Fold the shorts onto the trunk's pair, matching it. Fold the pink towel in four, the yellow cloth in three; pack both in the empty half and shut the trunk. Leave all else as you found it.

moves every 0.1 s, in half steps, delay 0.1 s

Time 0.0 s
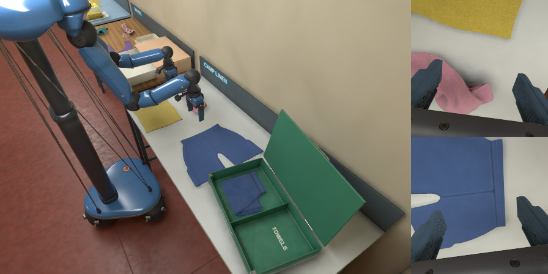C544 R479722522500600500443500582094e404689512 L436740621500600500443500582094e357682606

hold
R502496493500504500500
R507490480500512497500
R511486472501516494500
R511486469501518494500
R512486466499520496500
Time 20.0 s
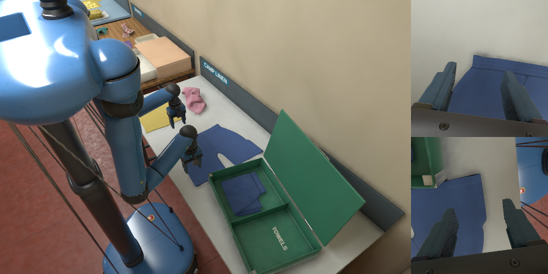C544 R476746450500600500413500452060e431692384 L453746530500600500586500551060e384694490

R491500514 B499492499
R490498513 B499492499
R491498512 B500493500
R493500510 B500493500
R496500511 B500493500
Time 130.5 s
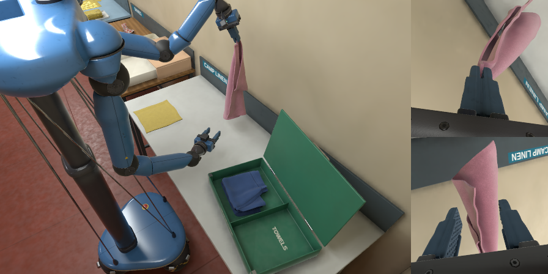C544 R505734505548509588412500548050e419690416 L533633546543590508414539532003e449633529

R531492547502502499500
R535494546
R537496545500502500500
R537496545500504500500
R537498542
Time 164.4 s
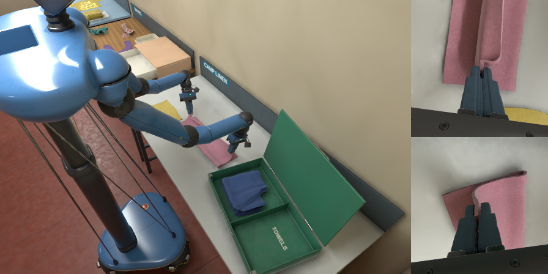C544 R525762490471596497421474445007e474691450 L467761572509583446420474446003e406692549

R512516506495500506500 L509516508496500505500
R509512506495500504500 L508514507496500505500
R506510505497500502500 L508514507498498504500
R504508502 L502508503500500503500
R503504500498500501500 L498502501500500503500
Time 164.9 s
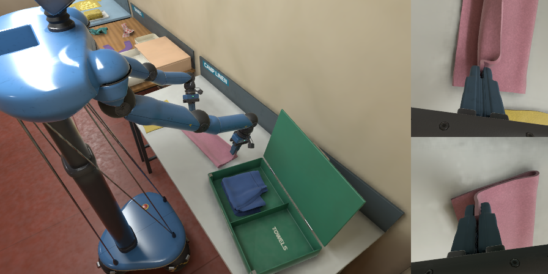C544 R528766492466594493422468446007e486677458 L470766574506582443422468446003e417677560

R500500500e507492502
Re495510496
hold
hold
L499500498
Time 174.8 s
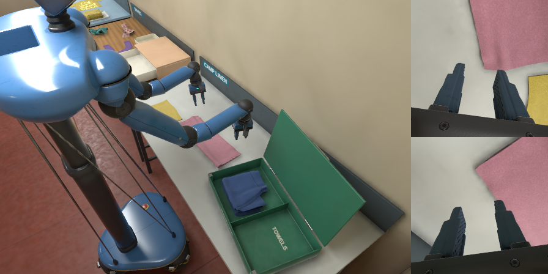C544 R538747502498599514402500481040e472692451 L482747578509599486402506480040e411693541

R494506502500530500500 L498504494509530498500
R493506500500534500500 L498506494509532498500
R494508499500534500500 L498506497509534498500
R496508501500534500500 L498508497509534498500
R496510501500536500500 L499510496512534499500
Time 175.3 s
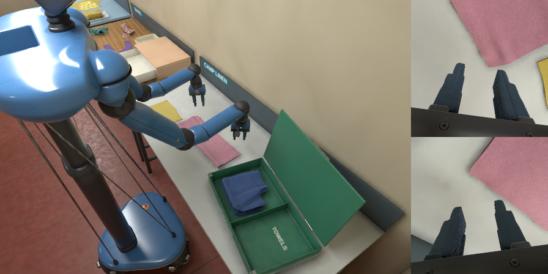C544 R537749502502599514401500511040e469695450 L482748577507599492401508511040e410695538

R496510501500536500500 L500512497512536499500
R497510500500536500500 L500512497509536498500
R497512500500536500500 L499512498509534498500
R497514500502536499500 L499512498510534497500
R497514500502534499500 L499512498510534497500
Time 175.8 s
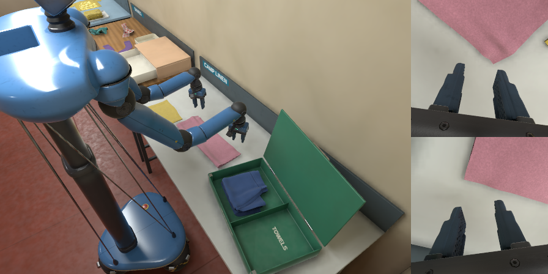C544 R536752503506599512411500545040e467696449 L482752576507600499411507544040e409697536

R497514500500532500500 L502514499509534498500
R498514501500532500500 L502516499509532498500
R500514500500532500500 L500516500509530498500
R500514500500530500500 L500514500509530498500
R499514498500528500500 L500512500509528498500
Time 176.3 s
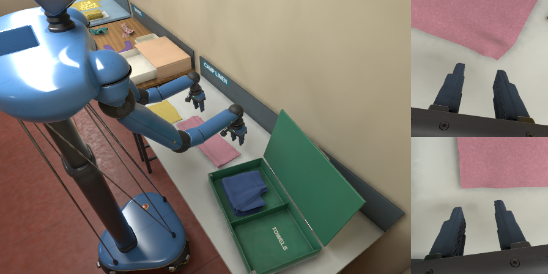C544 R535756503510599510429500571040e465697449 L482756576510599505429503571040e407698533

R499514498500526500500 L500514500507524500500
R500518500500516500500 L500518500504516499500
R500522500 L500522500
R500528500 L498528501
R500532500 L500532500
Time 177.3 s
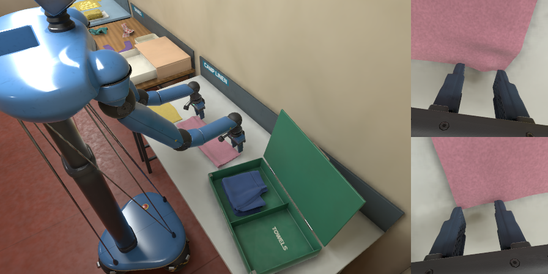C544 R535771503512599508443500582040e466696451 L482771576511599508443500582040e406699533

R500504500
hold
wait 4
L498498501
hold
hold
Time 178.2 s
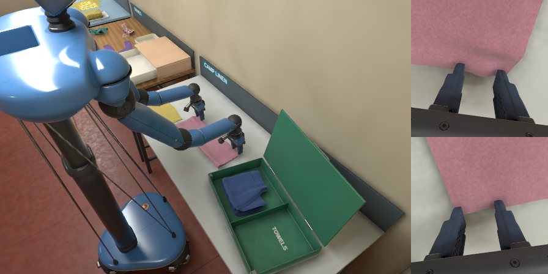C544 R535773503512599508443500582040e466696451 L482773576512599508443500582040e407699533

R500500500 L500500500
R500504500 L500504500
R499508498 L499508498
L499506498
hold
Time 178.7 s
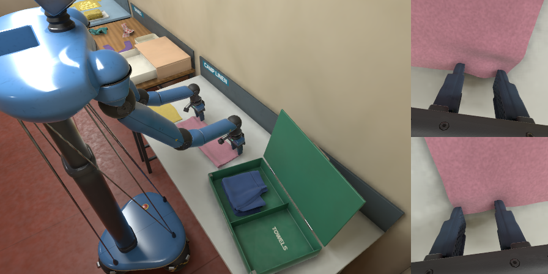C544 R535774502512599508443500582040e466696451 L482774576512599508443500582040e407699533

R500500500
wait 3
R500502500 L500502500
hold
R500502500
L500502500
R500502500
hold
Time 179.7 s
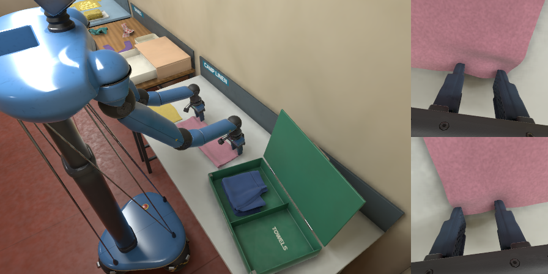C544 R535774502512599508443500582040e467696451 L482774576512599508443500582040e407698533

R500504500 L500502500
hold
R500502500 L501504502
hold
L500502500
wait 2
R500504500 L500504500
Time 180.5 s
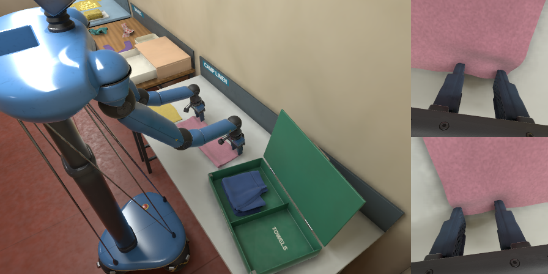C544 R535775502512599508443500582040e467695451 L482774576512599508443500582040e407698533

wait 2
R500502500500500500490 L500502500500500500490
R498502501500500500490 L500504497500500500490
R496504505500500500490 L504504495500500500490
R495504506 L502504493500500500490
R496502505 L504502495
R497502502 L502502496
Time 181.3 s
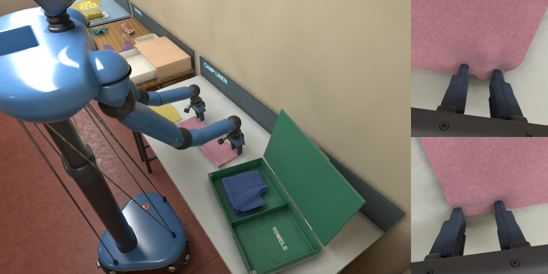C544 R535775503512599508443500582040e467695452 L482775575512599508443500582030e407698533

R498502501500500500497
hold
hold
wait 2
R500502500500500500490 L500504497500500500490
R497502502 L504504495
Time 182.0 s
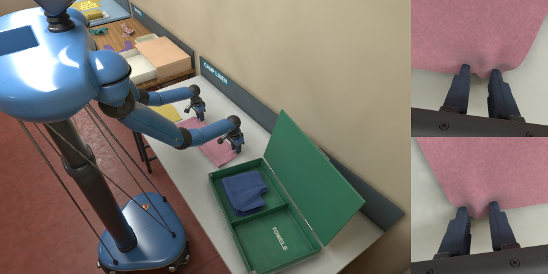C544 R534775504512599508443500582027e467695452 L483775575512599508443500582026e407698533

R496502505500502500497 L505504494
R496504505 L504504492
R498504504
L500504497501500502497
L499504498498500501492
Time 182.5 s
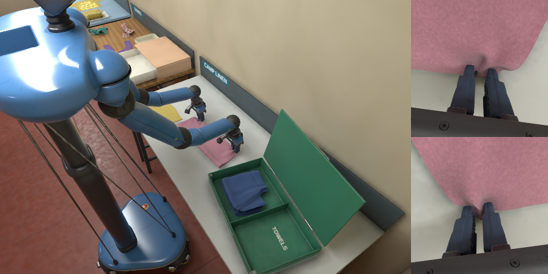C544 R534775505512599508444500583014e466695452 L484775574512599509443500582014e408698532

L500504500
L500504500500500500507
hold
hold
R500502500500500500493 L498504501500500500495
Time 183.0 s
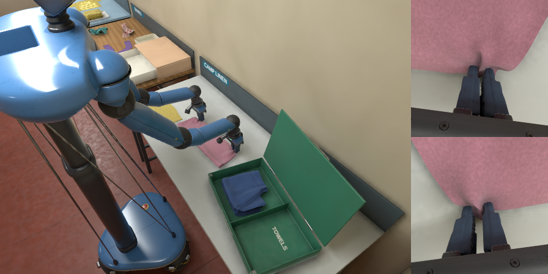C544 R534775505512599508444500583014e466695452 L484775573512599508443500582008e408698532

R500502503500500500493 L499504498500500500492
R498504504500500500493 L502504496500500500492
R496502505 L504504495500500500495
R496502505 L502506496
L502506496
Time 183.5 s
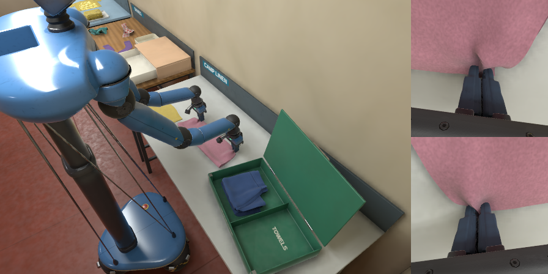C544 R533775505512599508444500583006e466695453 L484775573512599508443500582006e408698532

R500502503
hold
hold
L499504498498500501490
hold
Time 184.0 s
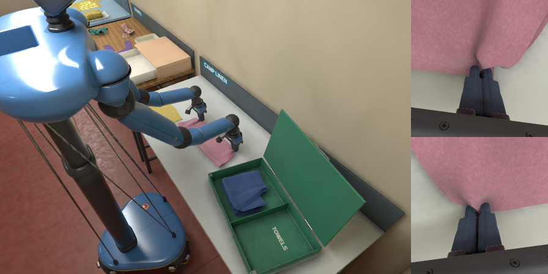C544 R533775506512599508444500583006e466695453 L484775573512599508443500582004e408698532

hold
hold
R499494498 L499496498
R498484497 L498486497
R496476498 L495476496
R496470498 L495472496
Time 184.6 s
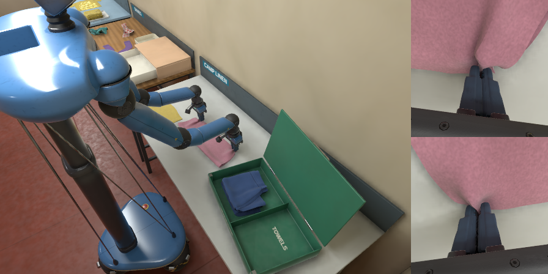C544 R533773506512599508444500583006e465696452 L484774572512599508443500582004e408698532

R494468495 L494470495
R491468492 L491468494
R490466493 L490466493
R486466491 L488464491
R484466489 L483466488
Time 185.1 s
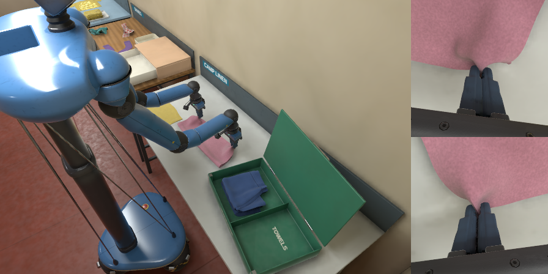C544 R531765504512599508444500583006e462699449 L482765571512599508443500582004e404701530

R482466486 L480466487
R479468486 L479468486
R479472486 L479472486
R480476487 L480476487
R483480488 L483480488
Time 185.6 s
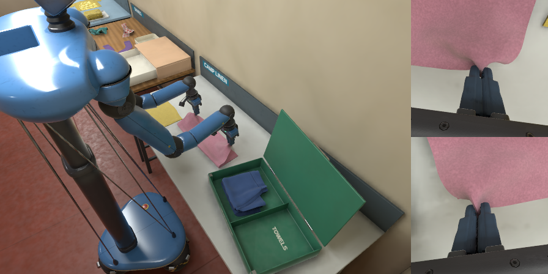C544 R526756501512599508444500583006e457702445 L477756567512599508443500582004e399704527

R484484489 L483484488
R486486488 L484486489
R490492493
L498498497
hold
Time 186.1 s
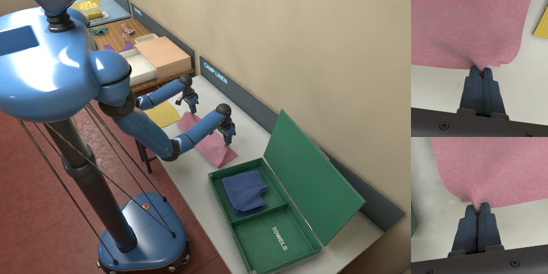C544 R522751498512599508444500583006e453704443 L473752565512599508443500582004e395705525

hold
hold
hold
hold
hold
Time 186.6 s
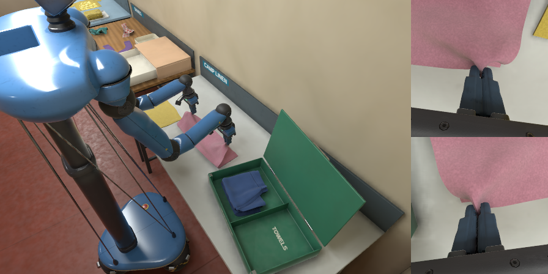C544 R522752498512599508444500583006e453704443 L473752565512599508443500582004e395705525

hold
hold
hold
hold
hold
R504508502 L502506503
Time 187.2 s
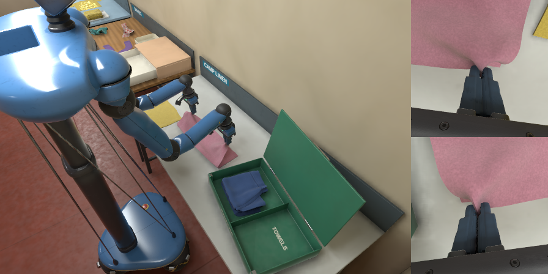C544 R522752498512599508444500583006e453704443 L473752565512599508443500582004e395705525

R506516505 L506516505
R509520506500498500500 L509522506501502502500
R509524506 L513524508
R509528506 L513526508
R510532507 L512530509
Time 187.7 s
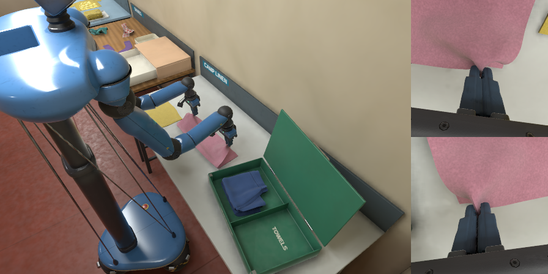C544 R524757499512599508443500582006e455703444 L476757566511599508444499583004e397704526

R510534507 L512534509
R512534509 L513534508
R510534507 L510534507
R510534507 L510534507
R508530507 L509530506
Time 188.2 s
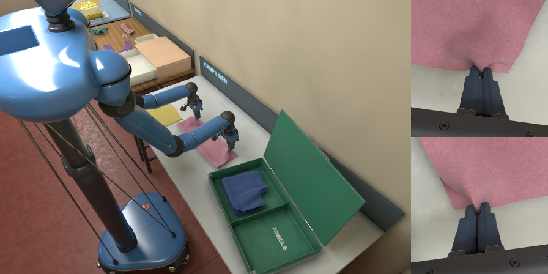C544 R527767502512599508443500582006e458701446 L479767568511599508444499583004e401703527

R506524505 L506526505
R505522504 L505522504
R505518504 L505518504
R501510502
L500502500
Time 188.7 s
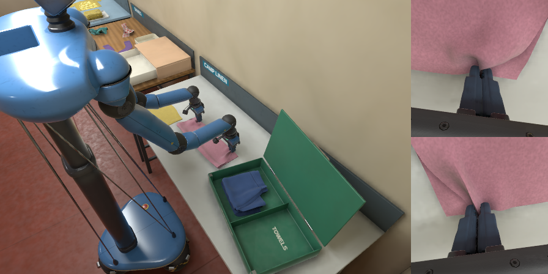C544 R529773503512599508443500582006e461699449 L481773570511599508444499583004e404701529

hold
hold
R502500496501500502540 L497500502500500500540
R505500494501500502540 L495500506500500500540
R507500492500500500540 L494500509500500500540
R507500490500500500540 L493498510500500500540
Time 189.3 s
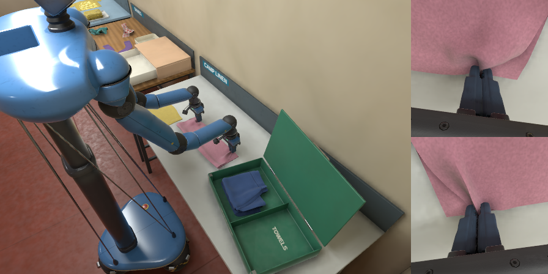C544 R529773502511599509443499582007e461699448 L480774571511599508444500583004e403701530

R507498490500500500536 L493498510500500500540
R507498490 L493500510500500500534
R506498491 L494500509
R504500492 L495498506
L498498504
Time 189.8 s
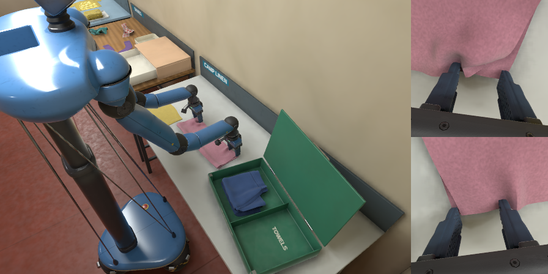C544 R531773500511599508443500582050e462699447 L478774573511599508444500583050e403701530

hold
hold
hold
R498480497 L496480498
R494460495 L492460496
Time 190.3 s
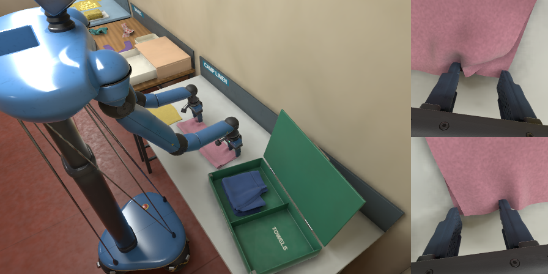C544 R531772499511599508443500582050e461700447 L478772574511599508444500583050e402701530

R494452495 L492454496
R492454496 L494456495
R494456495 L494456495
R495460496 L494458495
R497474500 L496474498
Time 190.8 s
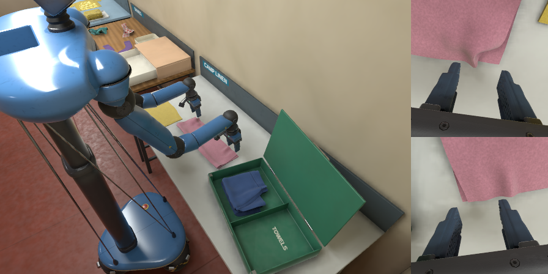C544 R529760498512599509443500582050e459701445 L476760572512599508444500583050e400703529

L499492498
hold
hold
R492498503500500500520 L496498501500508500500
R482496506 L491494504499516498500
R477494510498500501500 L488494504499518498500
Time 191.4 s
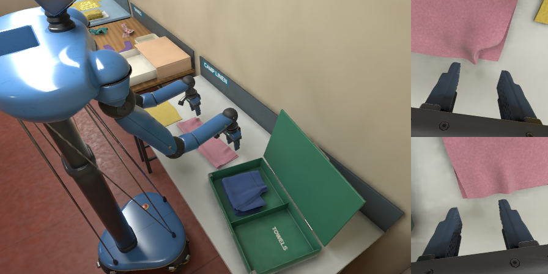C544 R528758498511599508443500582050e457702445 L475758572512599508447500585050e398703529

R476496511 L488494504500518497500
R474496512 L488494504500520497500
R474496512498498501500 L486492505499522498500
R475496514 L486492505500524500500
R474496515500500503500 L484492505500526497500
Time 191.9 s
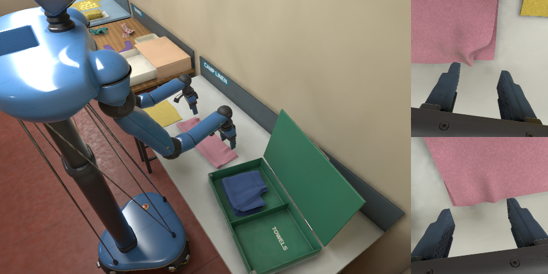C544 R522757501511599507443500582070e455703445 L472756574515599505462501593050e396704529

R469496516 L482490506500528497500
R466496515498500501500 L482490506499530498500
R466498518498500501500 L482488506499532498500
R467498520500500503500 L479490506500532497500
R467498520498498504500 L479490506500534497500
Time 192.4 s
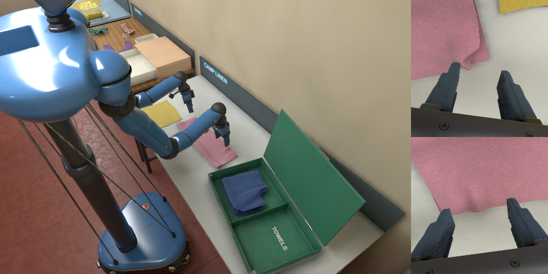C544 R513756506509599506443500582070e451704446 L468754575517598500490502599050e393705529

R466496521 L478490507499536498500
R467496523498500501500 L479488508499536498500
R467498523500500503500 L479488508500536497500
R470498523500500503500 L478488507499536496500
R470498523 L478488507498534497500
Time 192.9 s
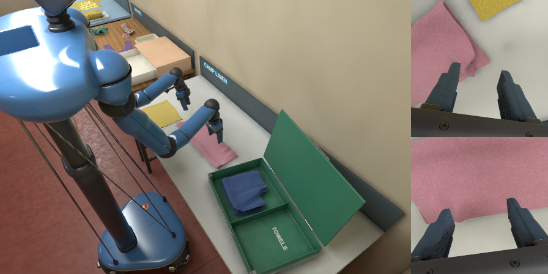C544 R504756512507600505442500581070e449704448 L462751577519598493524502597050e390706530

R472500523498500501500 L478488507499534498500
R474500522498498504500 L478488507500534497500
R476500521 L479490506500532497500
R477500520498500501500 L479492506499530498500
R480502517498500501500 L482490506499528498500
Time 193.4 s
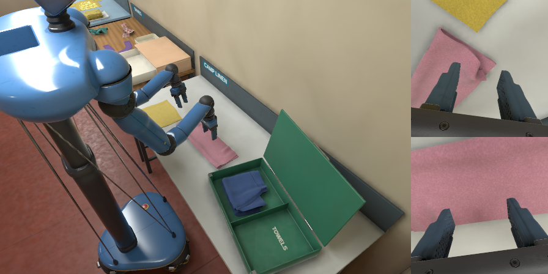C544 R497756518505600504441500581070e448703451 L455748579519597486554501584050e388706532

R482506516498500504500 L484490505499526498500
R482512516498500504500 L484492505500524497500
R485514516498500504500 L485492504502522499500
R485516514 L487494502500520500500
R487514512500500503500 L488494504499518498500
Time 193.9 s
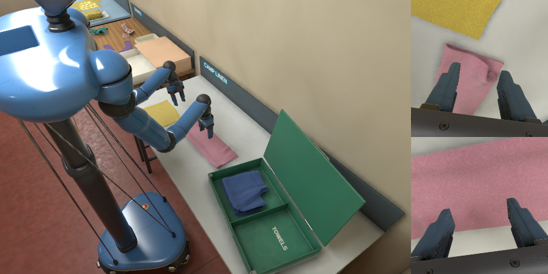C544 R492758523502600501442500581070e448702454 L451746580516597482573500568050e388705534

R488514511 L486494505499518498500
R491514512498500501500 L488494504500518500500
R493508508498500501500 L494496502500510500500
hold
hold
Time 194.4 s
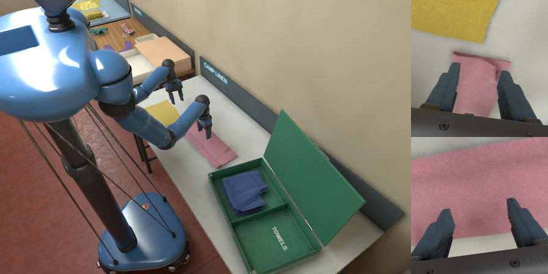C544 R489762526500600500442500581070e448701457 L448744582514597479582500557050e388705535

hold
R500516500
R500530500
R501536502
R501534502
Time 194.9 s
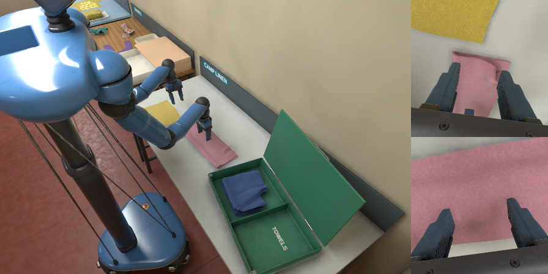C544 R489766526500600500442500581070e448700457 L448744582514597479582500557050e388705535

R498534501
R498532501
R500520500
hold
hold
